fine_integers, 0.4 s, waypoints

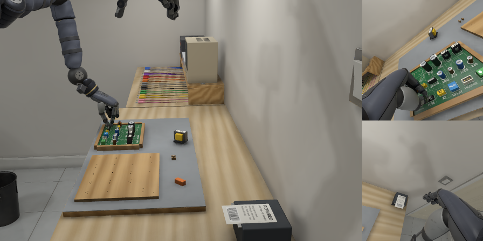R 591 12 528, 0 0 -100, 100 0 0, 96, tips 15 -12 123, 21 106 124, 4 106 125, -13 107 122, -28 104 102. L 209 562 60, 0 0 -100, -91 -41 0, 0, tips 15 -40 125, 16 -53 126, 6 -43 74, -9 -40 66, -21 -39 60. Camera 878 -752 585, -26 91 -34, 96 27 -2
59110,1204,52815,-22214,-22212,8,9600,1495,-1202,12307,2110,10563,12424,395,10632,12533,-1254,10667,12163,-2815,10435,10223,20862,56168,6014,-26388,17038,-36,0,1496,-4010,12454,1631,-5308,12603,593,-4347,7425,-942,-3975,6581,-2092,-3947,5980

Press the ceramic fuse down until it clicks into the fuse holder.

59126,1219,52808,-22215,-22213,13,9600,1492,-1200,12307,2113,10562,12425,393,10631,12533,-1256,10666,12164,-2816,10434,10224,21032,56165,5424,-26376,17047,-44,0,1496,-4610,12254,1740,-4655,12382,596,-4348,7134,-942,-3975,6281,-2092,-3948,5680
